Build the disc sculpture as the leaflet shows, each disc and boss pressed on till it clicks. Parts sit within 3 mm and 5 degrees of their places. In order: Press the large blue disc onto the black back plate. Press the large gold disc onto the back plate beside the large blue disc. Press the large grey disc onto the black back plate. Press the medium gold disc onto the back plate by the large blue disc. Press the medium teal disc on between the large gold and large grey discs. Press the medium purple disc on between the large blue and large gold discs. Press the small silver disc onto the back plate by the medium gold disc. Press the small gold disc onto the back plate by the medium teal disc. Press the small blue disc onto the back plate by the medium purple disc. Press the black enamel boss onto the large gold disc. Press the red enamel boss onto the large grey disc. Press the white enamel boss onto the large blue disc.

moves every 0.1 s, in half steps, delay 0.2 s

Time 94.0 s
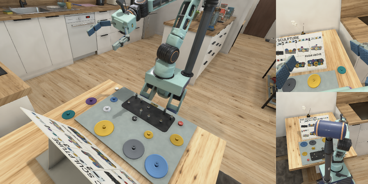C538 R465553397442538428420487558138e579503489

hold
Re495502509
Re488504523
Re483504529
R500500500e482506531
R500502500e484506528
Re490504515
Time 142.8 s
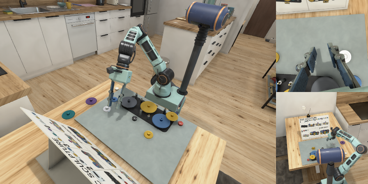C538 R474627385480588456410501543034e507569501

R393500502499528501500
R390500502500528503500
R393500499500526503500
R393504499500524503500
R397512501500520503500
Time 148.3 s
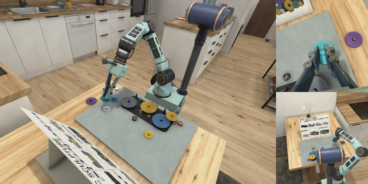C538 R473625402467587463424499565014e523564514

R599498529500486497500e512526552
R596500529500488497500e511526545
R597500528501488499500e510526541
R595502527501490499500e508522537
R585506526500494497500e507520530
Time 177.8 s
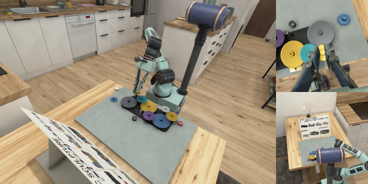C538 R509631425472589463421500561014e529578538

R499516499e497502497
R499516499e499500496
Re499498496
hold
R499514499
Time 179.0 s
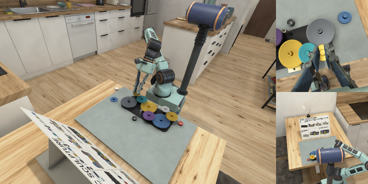C538 R509632425472589464421500561014e528579538

R499498499500500500515
R499498499500500500512
hold
hold
hold
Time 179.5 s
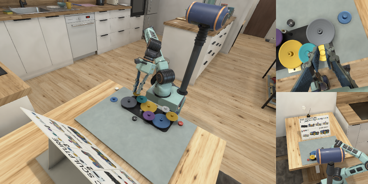C538 R509632425472589464421500561026e528578538

hold
R500486500
R494472500
R470464496500504500500
R443464494499508501507e493490484
R422474492499512501500e490488482
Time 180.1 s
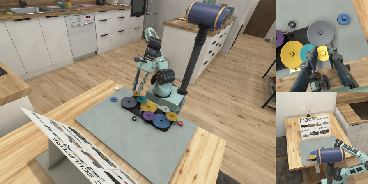C538 R508628425472589464421500562027e529577537

R411488490499514501500e493482476
R407500488499516504500e496480473
R408512492497518506500e495482475
R419528492499516504500
R438542494497512503500
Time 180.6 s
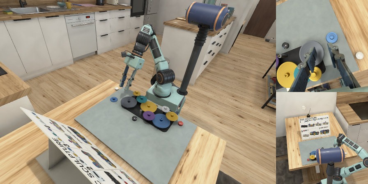C538 R485624422467588467430500571034e526573530

R463542497497508503500
R484534498
R499518499
hold
R500500500
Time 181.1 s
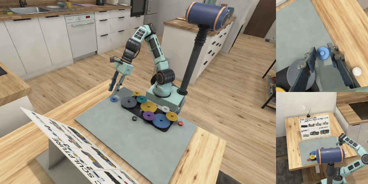C538 R474633420464588468435501576034e525571527

hold
hold
hold
R504512496
R506524494
R506534494e496500496
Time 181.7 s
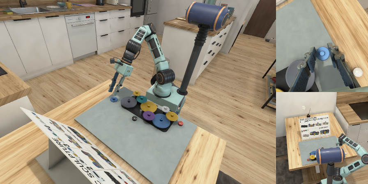C538 R474634420463587468435501576034e525571527

R506538497e496500496
R503534500e497498497
R500522500e497498497
R500512500e499500499
Re499502499
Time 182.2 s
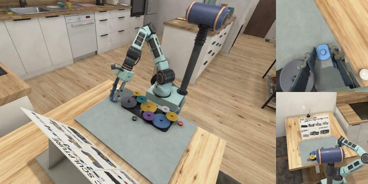C538 R475643419463587468435500576034e524570526

hold
R500502500500500500466
hold
hold
hold
hold
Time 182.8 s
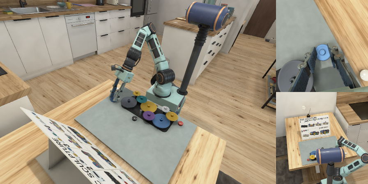C538 R475643419463587468435500576023e524570526

hold
hold
hold
R500484500
R500464500
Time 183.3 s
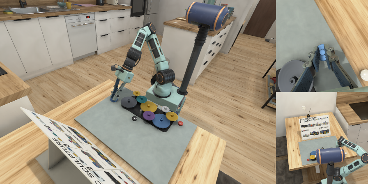C538 R475643419463587468435500576014e524570526

R500438500
R500426500e503500500
R500436500e500500497
R499456499e500498497
R499478499
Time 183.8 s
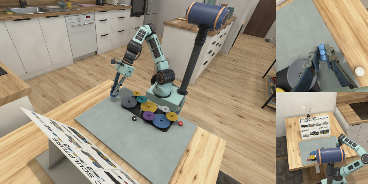C538 R475629420463587468435500576014e525570527

R500494500
hold
hold
R513500490
R528500478
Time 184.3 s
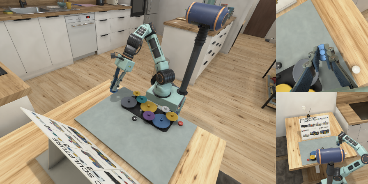C538 R475625420463587468435500576014e525570526

R550500462500494500500
R565500450500486500500e492488477
R575500443500476500500e482494476
R578500440499468499500e476498476
R580500441499466499500e472500474
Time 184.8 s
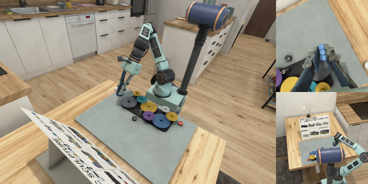C538 R489625409466587465428499569014e524566521

R580500441499466499500e472500469
R575500443500470500500e478494463
R570500445500474500500
R555500457499484499500
R536500473499492499500
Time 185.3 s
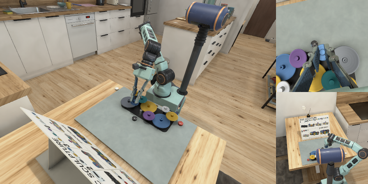C538 R511626393477587457411499546014e519564511

R517500489
R506500497
hold
hold
R500514500
R500528500
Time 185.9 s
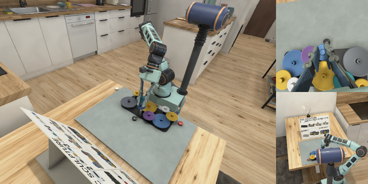C538 R516626389479587456410500543014e519563508

R500530500
R501526501
R500522500
R497522500
R497514500
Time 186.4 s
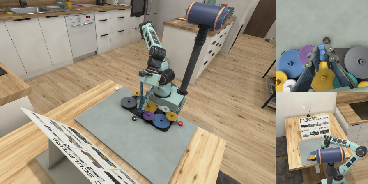C538 R516633389479587456409500542014e520562507

R497514500
hold
hold
R497506500
R497500500
R497498500
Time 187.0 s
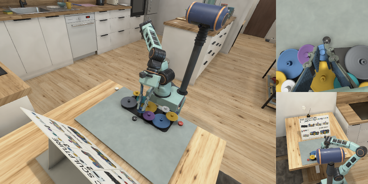C538 R516633389479587455409500542014e520562508

Re494502497
hold
hold
R497498500500502500514
R497498500500502500512
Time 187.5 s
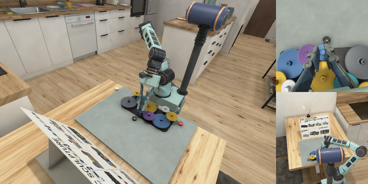C538 R516633389479587456409500542014e519563507

hold
hold
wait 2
R499484499
R496470496
R483472486504510496500
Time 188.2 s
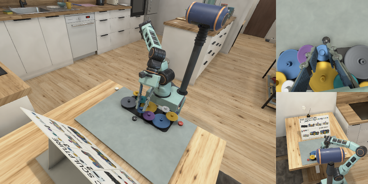C538 R516632389479587456410500543027e520562507

R472482474510522493519
R470494470511528492500
R475504474511530492500
R478514480511532492500
R483522483511530492500
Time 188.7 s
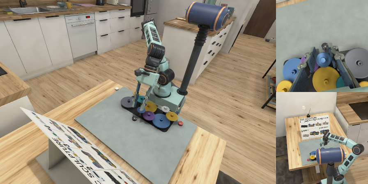C538 R510627384478591466418501557045e526555494

R487528490509524494500e526484449
R493530496506516497500e504496468
R497520500501508499500e496500487
Re497500497
hold
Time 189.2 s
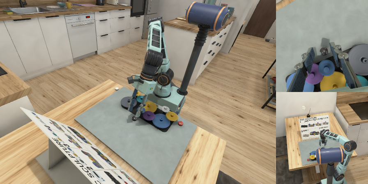C538 R507634381477595479433500574046e531551482

R501500499500500500500
hold
R500500500
R500502500
R501512501
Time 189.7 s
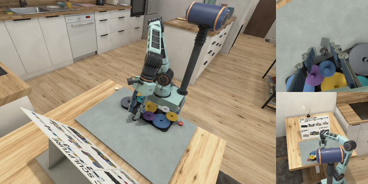C538 R507634381477595479433500574046e531551482

R503522503
R503534503
R501540501
R500534500
R500522500
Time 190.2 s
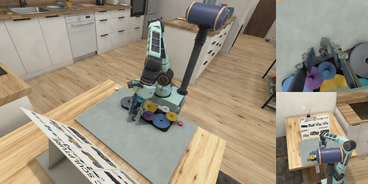C538 R507641381477595479433500574046e531551480

R500510500
hold
hold
R500500500500500500460
R500500500500500500460
R500500500500500500460
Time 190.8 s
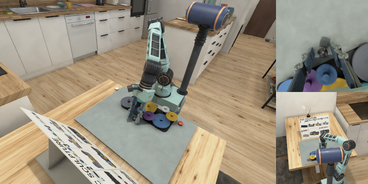C538 R507644381477595479433500574045e531551480

R500500500500500500466
hold
hold
hold
hold
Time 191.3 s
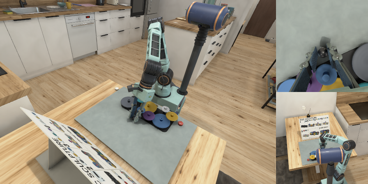C538 R507644381477595479433500574026e531551480

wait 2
R500484500
R500464500
R500440500
R500428500
R500436500
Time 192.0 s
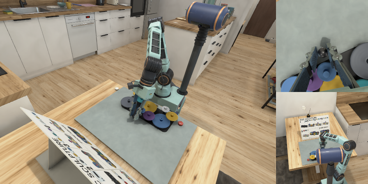C538 R507636381477595479433500574026e532551482

R500456500
R501478501
hold
hold
R499500499
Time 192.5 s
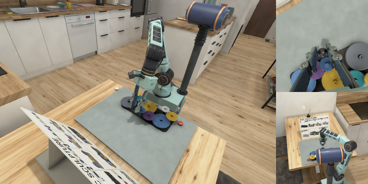C538 R507626382477595479433500574026e532551483

hold
R501498501
R507490507
R514484517500498500500
R530488530500488500500e474516542
R541496541501476499500
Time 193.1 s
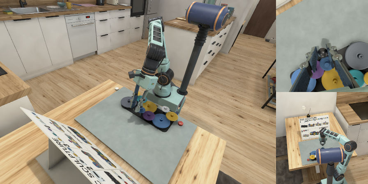C538 R508625382477595479433500574026e532551486

R541498541501468499500
R535498536500464500500
R532500533500462500500
R529502533501464499500
R534504534501464499500
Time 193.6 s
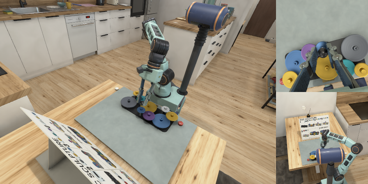C538 R518623393483595473416500554026e520560500

R535506536501466499500e457538531
R531512531501474499500
R522518523501484499500
R513512513
R504504504
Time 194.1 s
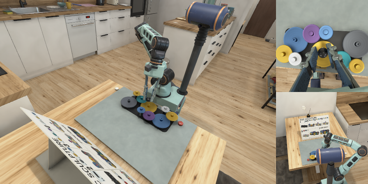C538 R526625402491595469404500528026e512568509

hold
hold
R500514500
R500528500
R500532500500498500500
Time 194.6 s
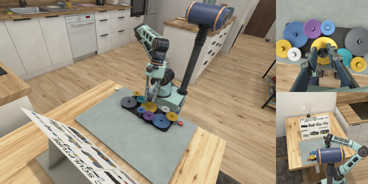C538 R527628403492595470404500526026e511568509

R500530500
R501526499
R500522500e496504499
R500518500e496504499
R500518500e497502500
